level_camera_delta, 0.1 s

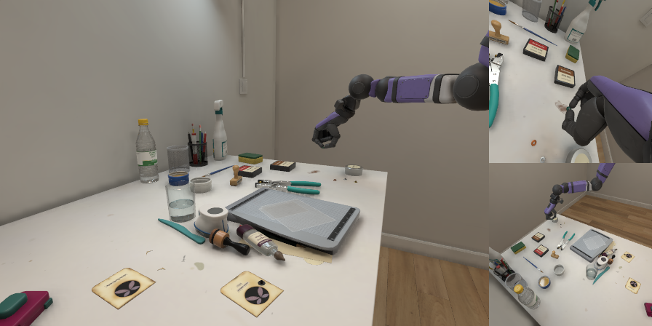R 280 186 910, -3 99 -10, -59 7 80, 0, tips 17 38 104, 19 56 103, 7 33 77, -8 30 70, -17 31 62. Base. Camera 282, 0 25 97, 100 2 0

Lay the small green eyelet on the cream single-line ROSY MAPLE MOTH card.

R491483494499500500500t501503499i501497498m500500500r500500499l501500500 B500500500
